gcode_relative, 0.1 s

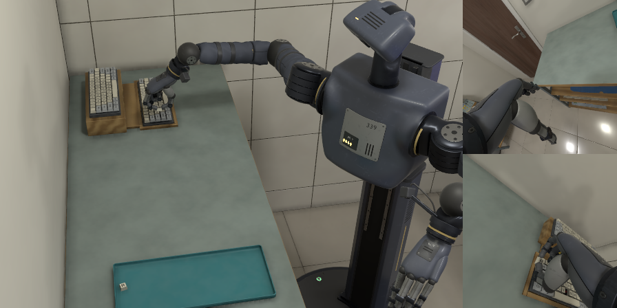R 222 -698 93, 0 0 -100, 75 -66 0, 4, tips 18 33 106, 18 59 108, 7 45 63, -10 43 56, -22 42 51. L 460 351 223, 0 0 -100, -100 0 0, 96, tips 15 12 123, 21 -106 124, 4 -106 125, -13 -107 122, -28 -104 102. Base. Camera 1396 694 1284, -59 -54 -61, -68 74 1

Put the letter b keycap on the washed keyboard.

T1 G91 G1 X-15.6 Y-17.5 Z-2.3 A0.1 B0.3 C1.1 S0.0
